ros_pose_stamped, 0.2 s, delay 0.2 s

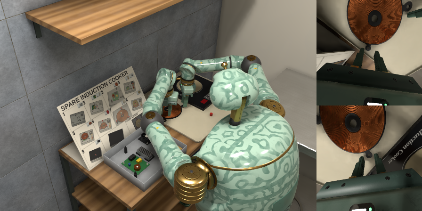R 566 -280 30, 2 5 -100, 79 -61 -1, 28. L 557 -127 56, 3 -4 -100, -84 -54 0, 29. Base. Camera -297 812 1079, 55 -57 -61, -71 -70 1
right_pose: {position: {x: 0.5655, y: -0.2798, z: 0.0302}, orientation: {x: -0.897, y: -0.441, z: -0.021, w: 0.018}}
right_gripper: {position: 0.0284}
left_pose: {position: {x: 0.5565, y: -0.1275, z: 0.0558}, orientation: {x: 0.878, y: -0.478, z: 0.022, w: 0.013}}
left_gripper: {position: 0.0294}
base: {forward: 0.0000, left: 0.0000, turn_left: 0.000}

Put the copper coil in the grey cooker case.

right_pose: {position: {x: 0.5654, y: -0.2803, z: 0.0143}, orientation: {x: -0.897, y: -0.440, z: -0.021, w: 0.018}}
left_pose: {position: {x: 0.5564, y: -0.1273, z: 0.0560}, orientation: {x: 0.878, y: -0.478, z: 0.022, w: 0.013}}
base: {forward: 0.0001, left: -0.0001, turn_left: 0.000}
